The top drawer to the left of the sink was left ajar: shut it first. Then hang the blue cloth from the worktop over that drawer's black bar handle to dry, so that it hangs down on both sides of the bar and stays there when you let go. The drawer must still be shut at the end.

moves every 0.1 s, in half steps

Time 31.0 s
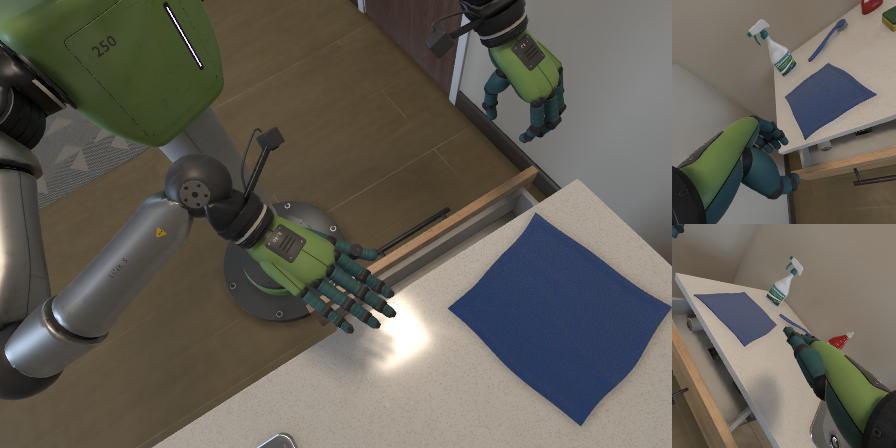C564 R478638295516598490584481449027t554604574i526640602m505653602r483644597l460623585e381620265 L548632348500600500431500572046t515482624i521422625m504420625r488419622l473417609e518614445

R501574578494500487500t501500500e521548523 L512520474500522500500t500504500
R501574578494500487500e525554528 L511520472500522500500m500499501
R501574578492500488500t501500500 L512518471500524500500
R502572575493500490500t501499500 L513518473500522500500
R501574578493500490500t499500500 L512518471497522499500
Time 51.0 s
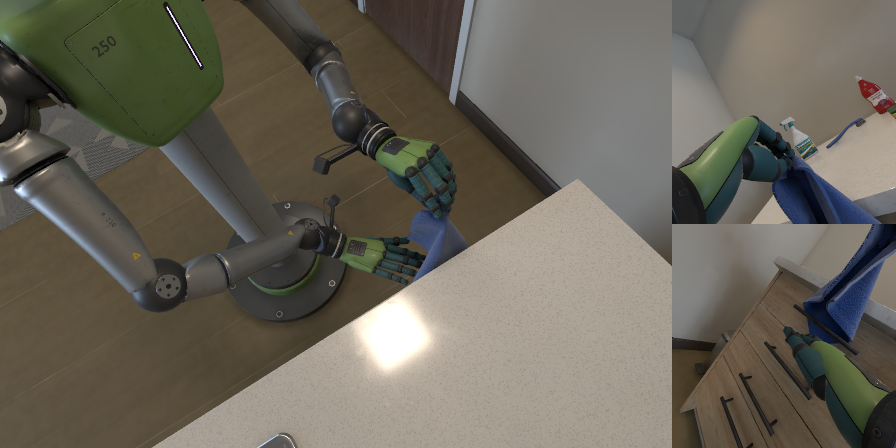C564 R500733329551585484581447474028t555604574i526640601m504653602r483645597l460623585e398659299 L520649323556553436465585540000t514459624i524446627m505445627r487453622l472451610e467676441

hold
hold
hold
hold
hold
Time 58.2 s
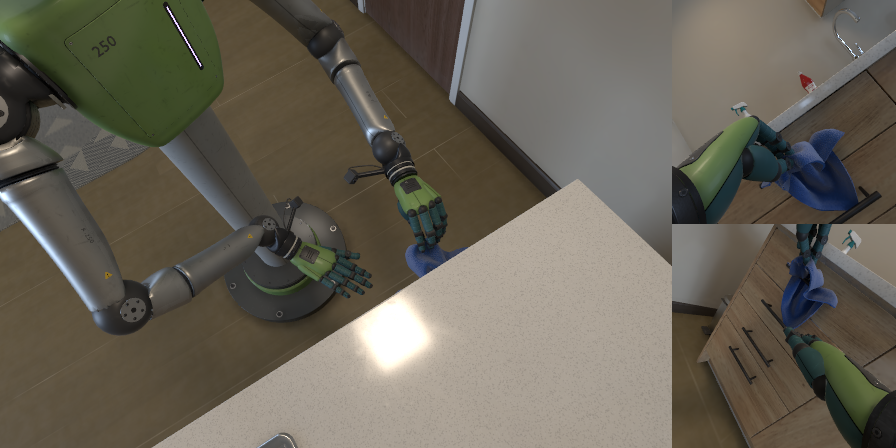C564 R465740328533593483582463457028t555604574i526641601m504653602r482645597l460622585e383659290 L518697327526564428478577560000t515459625i524446627m505446627r487453622l472451610e469673453

R451502513494512487500 L500560500
R474502506496506493500 L503558492
L504556491
L504546491
L504532494
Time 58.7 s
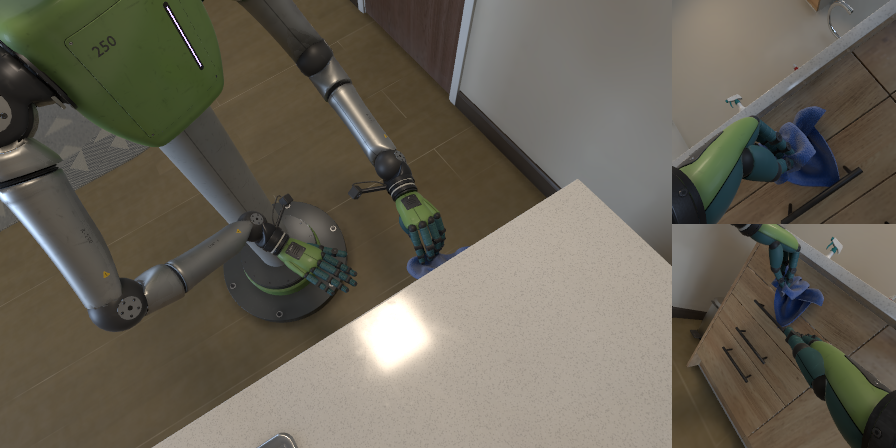C564 R460740329536591479579458455028t555604574i526641601m504653602r482645597l460622585e377662292 L519712325526564428478577560000t515459625i524446627m505446627r487453622l472451610e461677445

L501518497
hold
hold
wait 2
Lt504472486i496518492m499509494r500497500l499497500
Lt501493496i498501498m499495498r499486502l498486502
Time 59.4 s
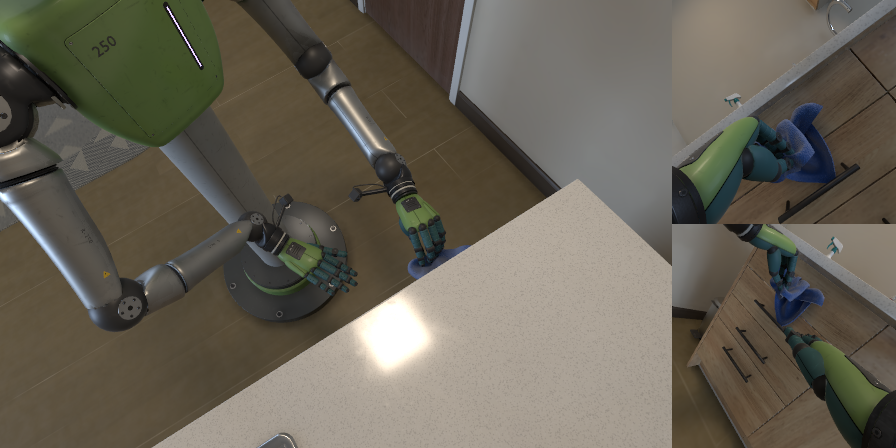C564 R460740329536591479579458455028t555604574i526641601m504653602r482645597l460622585e378662292 L519713325527564428478577560000t515458624i524445627m504445626r487451622l471449610e461678443

Lt500518500i498482500m500483500r499474502l499474501
Lt500527501i499473500m501480500r500475500l501474500
Lt501529500i498478498m500485499r501486498
Lt500515500i499490499m500489499r501492498l502491498
Lt500504499i499499499r500495499
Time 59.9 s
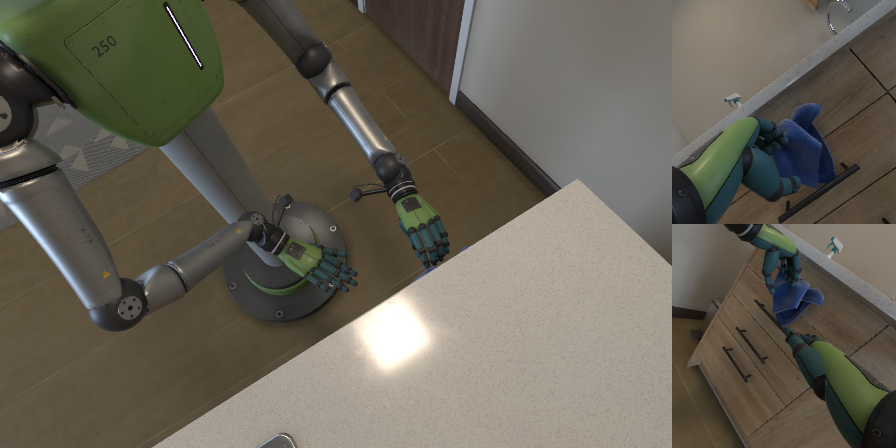C564 R460740329536591479579458455028t555604574i526641601m504653602r482645597l460622585e378662292 L519713325526564428478577560052t515487624i521419625m504422625r488423622l472419610e461678443

hold
Lt500499500m500499500r500498500l500499500
hold
hold
hold
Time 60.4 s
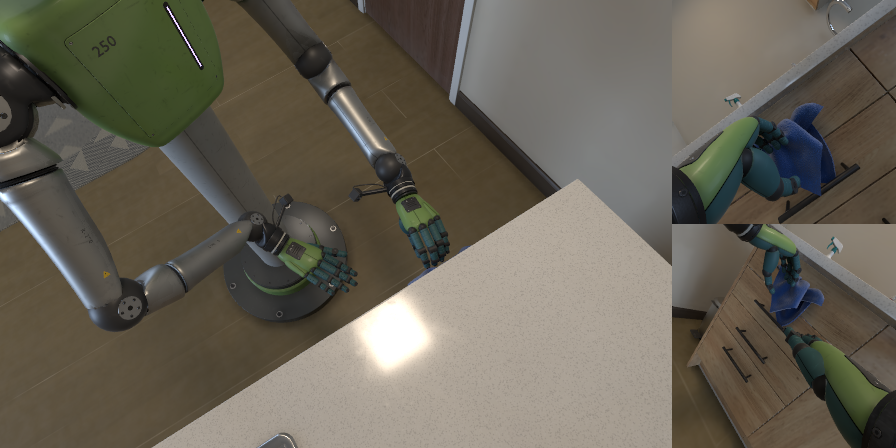C564 R460740329536591479579458455028t555604574i526641601m504653602r482645597l460622585e378662292 L519713325526564428478577560051t515486624i521420625m504420625r487420622l472418609e461678443

hold
hold
hold
L499498503
L497494508
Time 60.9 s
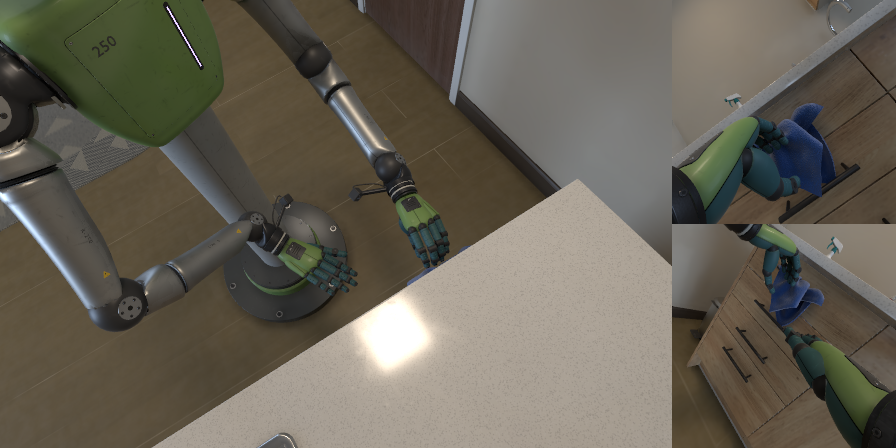C564 R460740329536591479579458455028t555604574i526641601m504653602r482645597l460622585e377662292 L519713326527564428478577560051t515486624i521420625m504420625r487420622l472418609e461678444

L492490515
L488484524
L483478533
L486470543
L491464554
